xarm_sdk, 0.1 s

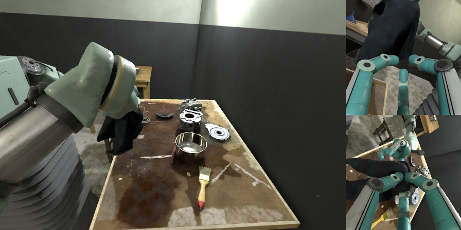R 488 -62 351, -12 82 -56, 82 40 42, 2, tips 0 -8 148, 6 6 148, -8 6 148. L 450 15 239, -3 -98 21, -50 20 85, 22, tips 0 20 146, 15 -9 145, -17 -9 145. Camera 593 -472 556, 9 86 -51, 100 -7 5
right.set_servo_cartesian([488.4, -62.2, 351.1, 143.2, -46.0, 144.3])
right.set_gripper_position(12)
right.move_thumb(0.0, -8.1, 148.0)
right.move_index(6.3, 6.5, 148.3)
right.move_middle(-8.0, 5.9, 147.7)
left.set_servo_cartesian([450.2, 14.7, 238.9, 76.2, -29.4, 5.1])
left.set_gripper_position(129)
left.move_thumb(0.0, 19.6, 145.6)
left.move_index(15.3, -8.9, 144.9)
left.move_middle(-16.6, -9.4, 145.4)

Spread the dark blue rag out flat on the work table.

right.set_servo_cartesian([488.1, -62.0, 351.2, 143.2, -46.0, 144.3])
right.set_gripper_position(169)
right.move_thumb(0.0, 17.0, 132.0)
right.move_index(-22.1, -12.7, 123.6)
right.move_middle(21.2, -12.2, 124.0)
left.set_servo_cartesian([449.6, -2.9, 245.5, 76.1, -29.1, 4.9])
left.set_gripper_position(167)
left.move_thumb(0.0, 22.4, 146.8)
left.move_index(18.8, -11.1, 146.9)
left.move_middle(-19.2, -10.9, 147.1)
